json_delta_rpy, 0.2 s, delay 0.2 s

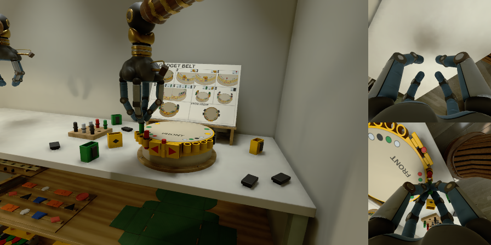R 424 -313 165, 0 1 -100, -20 98 1, 10, tips 0 -13 179, 14 0 178, 0 16 179, -16 0 179. L 640 518 217, 0 0 -100, 0 -100 0, 50, tips 0 35 179, 34 0 178, 0 -35 179, -35 0 179. Base. Camera -139 -578 303, 95 21 -25, 23 -97 4

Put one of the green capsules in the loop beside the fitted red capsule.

{"right": {"position": {"x": 0.0, "y": 0.3, "z": -0.5}, "grip": 0.00}, "left": {"grip": 0.26}}
